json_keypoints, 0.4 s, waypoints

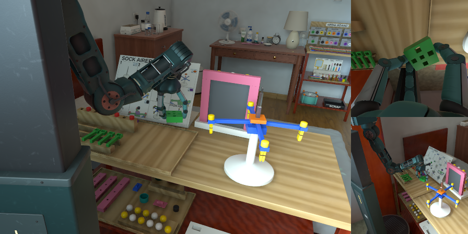R 363 -245 937, 2 1 -100, -82 -58 -2, 41, tips 0 -10 153, 57 33 155, -9 5 152. Base. Camera -530 -294 1340, 91 1 -42, 3 -100 3
{"arm": {"points": [360.3, -246.8, 1056.8, 387.5, -227.8, 937.6, 337.9, -263.0, 936.1], "thumb": [0.0, -10.2, 152.6], "index": [56.5, 32.6, 155.2], "middle": [-9.3, 5.3, 152.1]}, "base": [0.0, 0.0, 0.000]}

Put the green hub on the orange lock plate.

{"arm": {"points": [350.4, -362.9, 1147.4, 375.6, -359.6, 1027.9, 330.0, -365.6, 1026.9], "thumb": [0.0, -7.6, 151.6], "index": [45.4, 26.1, 156.1], "middle": [-6.4, 3.4, 150.6]}, "base": [0.1, 0.0, 0.001]}
